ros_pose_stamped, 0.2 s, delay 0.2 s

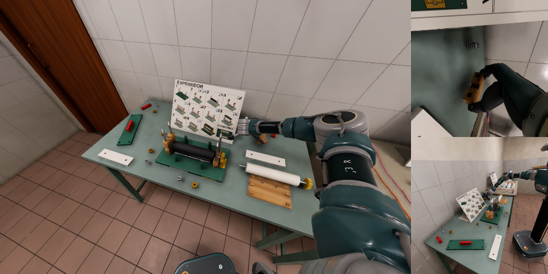R 614 -443 46, -22 -67 -71, 95 -30 -2, 75, tips 15 2 125, 24 91 125, 6 91 125, -10 42 56, -22 42 51. Base. Head -11 46. Camera 133 -21 616, 68 -14 -72, -20 -98 0
pose: {position: {x: 0.6142, y: -0.4427, z: 0.0459}, orientation: {x: 0.743, y: 0.551, z: -0.311, w: 0.220}}
gripper: {position: 0.0746}
thumb: {thumb_x: 0.0150, thumb_y: 0.0018, thumb_z: 0.1246}
index: {index_x: 0.0236, index_y: 0.0913, index_z: 0.1254}
middle: {middle_x: 0.0063, middle_y: 0.0914, middle_z: 0.1252}
ring: {ring_x: -0.0101, ring_y: 0.0418, ring_z: 0.0565}
little: {little_x: -0.0217, little_y: 0.0417, little_z: 0.0508}
base: {forward: 0.0000, left: 0.0000, turn_left: 0.000}
head: {pan: -0.199, tilt: 0.800}

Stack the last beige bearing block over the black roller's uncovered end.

pose: {position: {x: 0.5999, y: -0.4258, z: 0.0644}, orientation: {x: 0.765, y: 0.557, z: -0.266, w: 0.184}}
gripper: {position: 0.0600}
thumb: {thumb_x: 0.0162, thumb_y: 0.0255, thumb_z: 0.1237}
index: {index_x: 0.0227, index_y: 0.0789, index_z: 0.1257}
middle: {middle_x: 0.0062, middle_y: 0.0798, middle_z: 0.1243}
ring: {ring_x: -0.0105, ring_y: 0.0417, ring_z: 0.0569}
little: {little_x: -0.0214, little_y: 0.0417, little_z: 0.0507}
base: {forward: 0.0001, left: 0.0000, turn_left: 0.000}
